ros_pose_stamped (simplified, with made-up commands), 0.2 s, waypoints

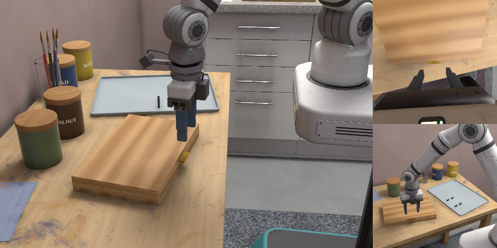R 412 349 102, 0 0 -100, -11 -99 0, 56. Base. Camera 256 1203 562, 16 -87 -46, -98 -18 -1
pose: {position: {x: 0.4117, y: 0.3493, z: 0.1016}, orientation: {x: 0.998, y: -0.056, z: 0.001, w: 0.002}}
gripper: {position: 0.0558}
base: {forward: 0.0000, left: 0.0000, turn_left: 0.000}

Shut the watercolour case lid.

pose: {position: {x: 0.4125, y: 0.3501, z: 0.1274}, orientation: {x: 0.998, y: -0.056, z: 0.001, w: 0.003}}
base: {forward: 0.0001, left: 0.0000, turn_left: 0.000}
